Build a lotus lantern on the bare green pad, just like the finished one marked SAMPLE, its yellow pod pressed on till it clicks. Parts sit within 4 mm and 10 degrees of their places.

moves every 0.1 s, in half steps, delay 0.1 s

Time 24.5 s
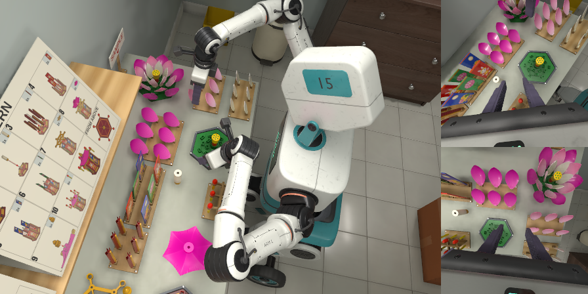C560 R510766451496600501523500597062e578696493 L520771392471590533583507556046e528709298

R416582439500496506500e424534443 L464504365471496493500
R418582440500496506500e424542441 L464504367473496493500
R425582446e432548443 L465510378475496494500
R435580454499498504500e443548448 L472520398479498495500
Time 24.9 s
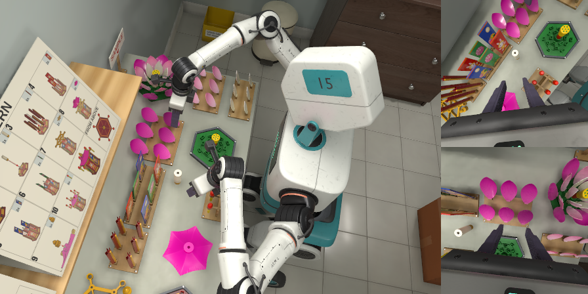C560 R493784438493600502520500598062e561704481 L513771363475596515582513556046e536719281

R457566473 L483534438486498497500
R480546491501498504500 L492542473
R494522500 L498528491496498501500
R498506501
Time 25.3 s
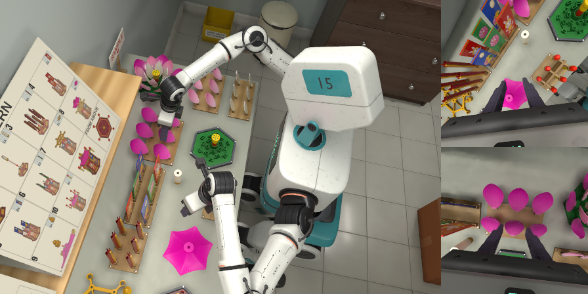C560 R486797433492600502519500598062e552712473 L510778352477597508582515555046e540727275

L500502500
hold
R500500500
hold
R500506500
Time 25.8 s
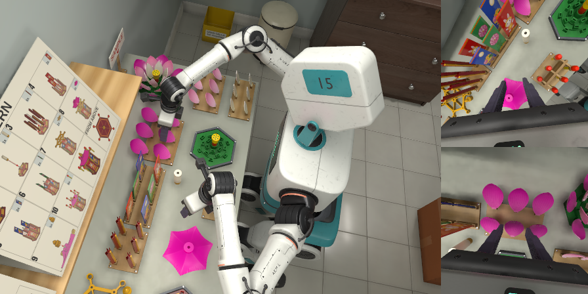C560 R485797433491600502519500598062e552712473 L510779352477597507582516556046e539727275

R498514500
R498522500
R498526500
R498524500
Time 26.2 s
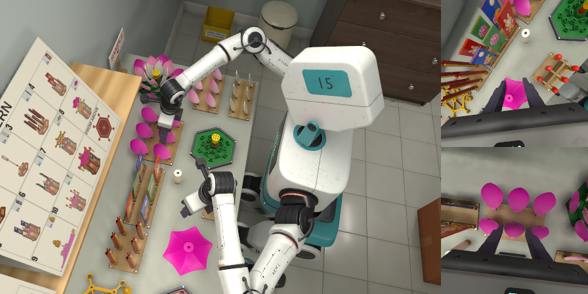C560 R485800433491600502519500598062e551714473 L510779352477597507582516556046e539727275

R500516500
R498508500500500500460
R500502500500500500460
R500500500500500500460
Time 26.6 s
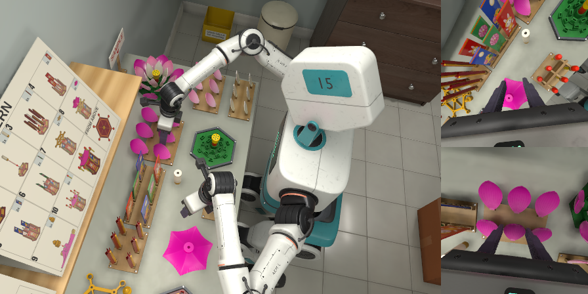C560 R485803433491600502519500598062e550715473 L510779352477597507582516556046e539727275

hold
R500500500500500500490
R500500500500500500490
R500490500500500500490
R498472501
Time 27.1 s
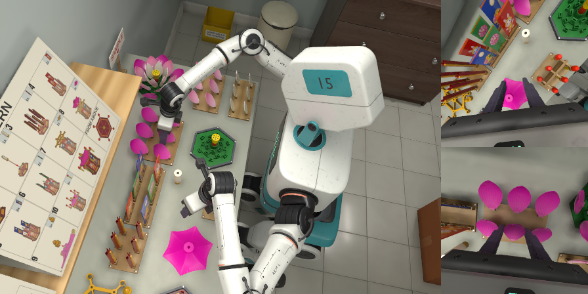C560 R485803433491600502519500598058e550715473 L510779352477597507582516556046e539727275

R498444501
R498418501500502500500
R515418506500516498500e523460498
R542440515499538498500e535450509
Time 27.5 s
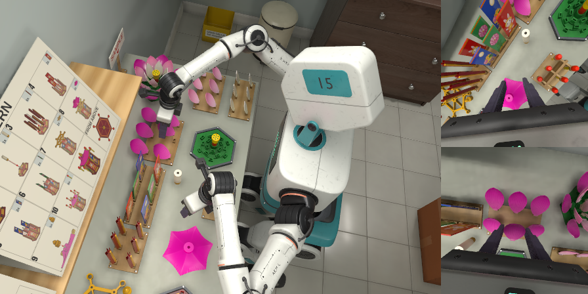C560 R485789433491600502521500598058e552712473 L510779352477597507582516556046e539727275

R571472522500562498500e548446523
R594498528501582496500e555446527
R605516533501592496500e556454531
R609522534503594497500e555466537
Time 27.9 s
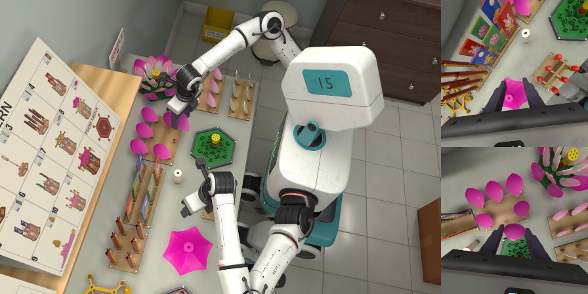C560 R501785439494600506567499575058e562700477 L510779352477597507582516556046e539727275

R611524535504594499500e549480542
R609524534506596500500e546488545
R600526530506588501500e537498542
R584528526506574501500e528500534
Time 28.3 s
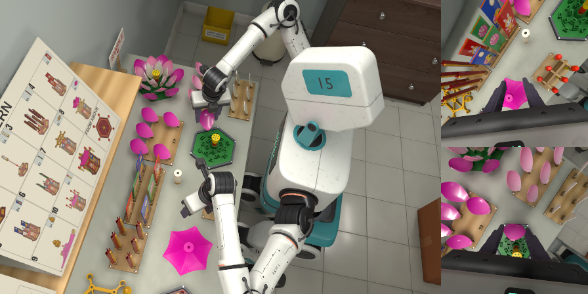C560 R525790446500599511599499513058e574694486 L510779352477597507582516556046e539727275

R560532517504552501500e513504522
R529538509502526499500e492518516
R508532502e482524512
Re490514508
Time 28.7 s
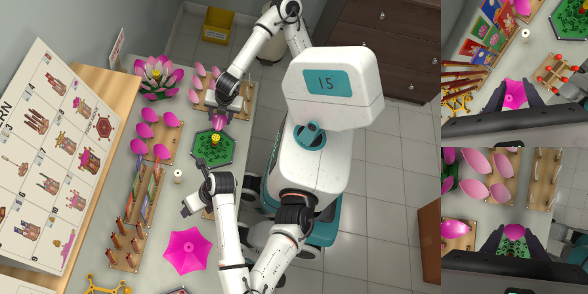C560 R536797449503599513598499481058e577695491 L510779352477597507582516556046e539727275

R500502500
hold
L500500500
hold
R500502500
R500506500
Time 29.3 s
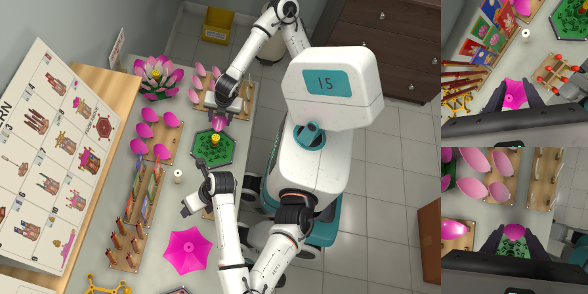C560 R536798449503599514598499481058e576697492 L510779352477597507582516556046e539727275

R500510500
R500514500
R500516500
R500514500
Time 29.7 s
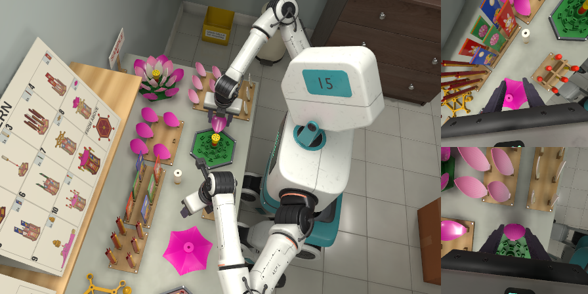C560 R536800449503599514598499481058e575698492 L510779352477597507582516556046e539727275

R500506500500500502500
hold
hold
hold
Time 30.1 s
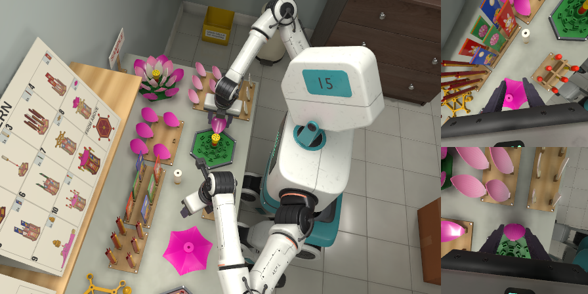C560 R536802449502599513598500481058e574699492 L510779352477597507582516556046e539727275

R500500500500500500510
R500500500500500500508
hold
hold
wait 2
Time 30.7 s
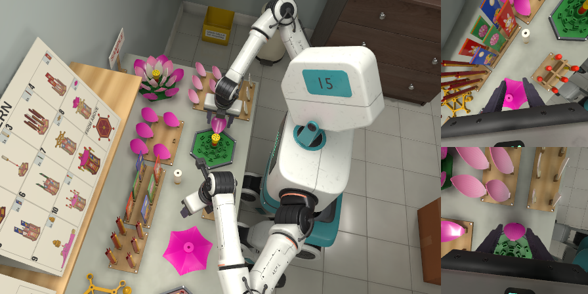C560 R536802449502599513598500481066e574699492 L510779352477597507582516556046e539727275

R500486500
R500464500
R490436498501508502496
R474412495500518506500e528470489
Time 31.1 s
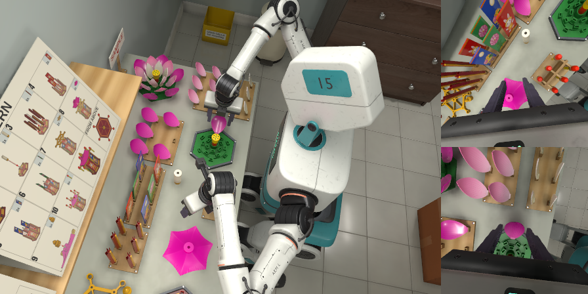C560 R536797449502599514598500480066e576698493 L510779352477597507582516556046e539727275

R449412489498532510500e518470478
R421434486496550517500
R395466481494566523500
R378494477491578527500
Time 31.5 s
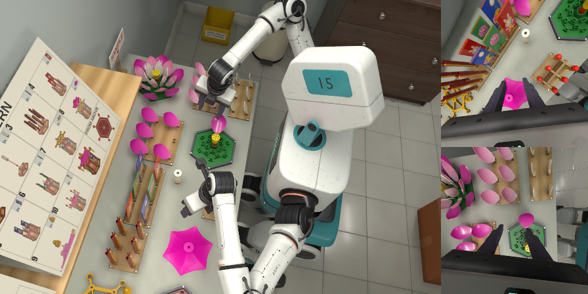C560 R522780447496599512587509452062e579692488 L510779352477597507582516556046e539727275

R370516475489584528500e442518452
R370530477486584530500e435536463
R370538477482582529500e436546467
R370538475478580529500e436556469
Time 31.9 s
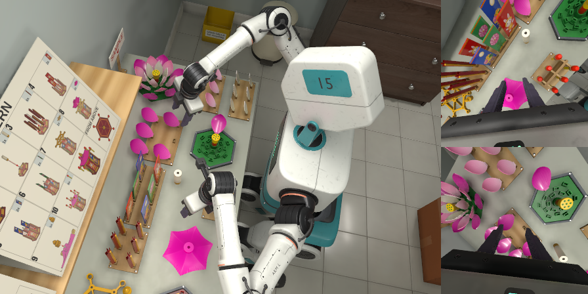C560 R494784441483598509539515409062e567696478 L510779352476597507582516556046e539727275

R380540477477574527500e442554469
R395540481479564524500e449556473
R422540488485544517500e459554481
R453542496492520508500
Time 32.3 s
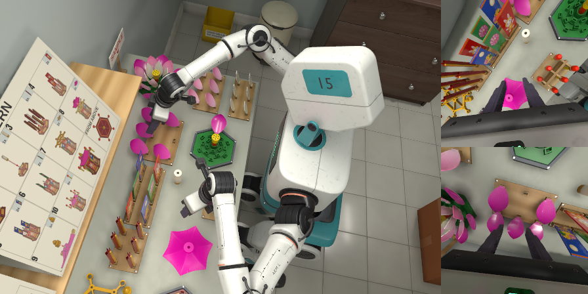C560 R470792437471595507486503401062e554708471 L510779352476597507582516556046e539727275

R479532501497506505500
hold
R500504500
hold
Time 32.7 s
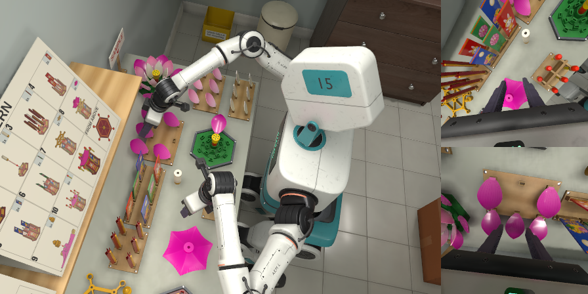C560 R466797437468595506481500402062e550714470 L510779352477597507582516556046e539727275

hold
hold
R496508499
R494518500
R492524500
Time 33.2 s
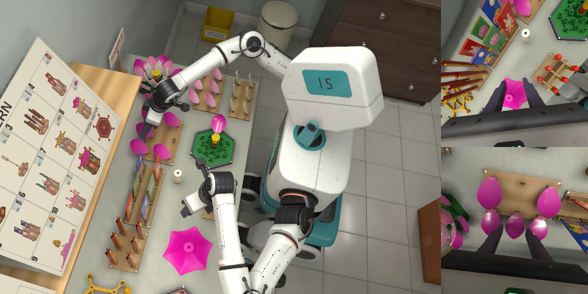C560 R465798437468594506481500402062e550714470 L510779352477597507582516556046e539727275

R491524502
R493518502
R496514501500500500460
R498510501500500500460
